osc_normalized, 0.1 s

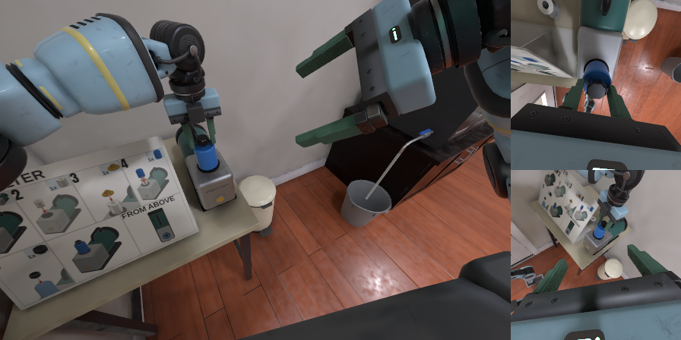R 424 -138 1184, 49 60 -64, 87 -26 42, 110. L 604 37 1011, 0 0 -100, 18 -98 0, 43. Base. Head -12 46. Camera 196 -17 1303, 68 -14 -72, -21 -98 0

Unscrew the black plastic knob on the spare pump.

[0.000, 0.000, 0.000, 0.000, 0.000, 0.000, -1.00, 0.005, 0.000, 0.001, 0.001, 0.001, -0.334, 0.21, 0.000, 0.000, 0.000, 0.000, 0.000]
